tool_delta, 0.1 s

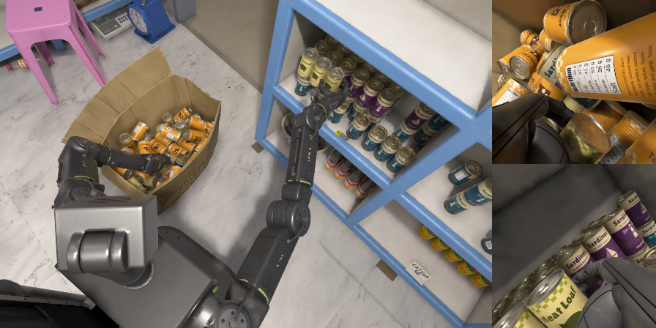R 339 735 684, 5 15 99, 100 -1 -5, 61, tips 13 2 104, 20 76 105, 5 76 105, -9 35 55, -18 33 49. L -305 1280 616, -28 96 3, -59 -15 -79, 47, tips 13 -10 105, 20 -69 105, 6 -70 105, -8 -34 48, -18 -33 44. Base. Camera 1364, 6 89 45, 100 -7 0

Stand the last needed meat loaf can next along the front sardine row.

R500500488500500500499t500500500i500500500m500500500r500500501l500500500 L502496487500500500485t503465490i498519497m499519495r500500500l500500500 B500500500
